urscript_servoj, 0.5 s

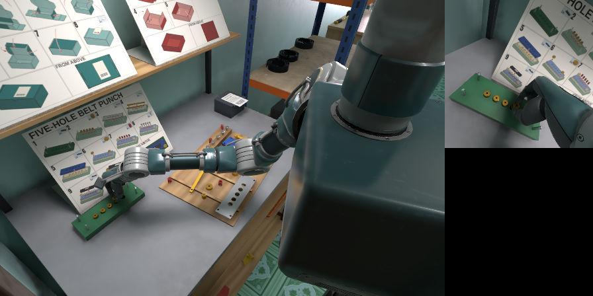R joints 23 22 -31 85 6 -63 55, 615 -150 48, 8 15 -98, 93 -36 2, 3, tips 15 34 124, 16 59 125, 7 45 63, -10 42 56, -22 42 51. Torso joints 813. Base. Camera 141 264 736, 20 -73 -66, -96 -29 3
servoj([0.4077, 0.3895, -0.5379, 1.4761, 0.1102, -1.0962, 0.9641])
rq_move(246)
set_thumb([0.015, 0.034, 0.124])
set_index([0.016, 0.059, 0.125])
set_middle([0.007, 0.045, 0.063])
set_ring([-0.010, 0.042, 0.056])
set_little([-0.022, 0.042, 0.051])
set_torso([0.813])
set_base([0.000, 0.000, 0.0000])

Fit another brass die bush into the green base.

servoj([0.4040, 0.3856, -0.5389, 1.4636, 0.1046, -1.0827, 0.9663])
rq_move(255)
set_thumb([0.017, 0.051, 0.117])
set_index([0.019, 0.042, 0.119])
set_middle([0.007, 0.045, 0.062])
set_ring([-0.011, 0.043, 0.056])
set_little([-0.021, 0.041, 0.051])
set_base([0.000, 0.000, 0.0001])
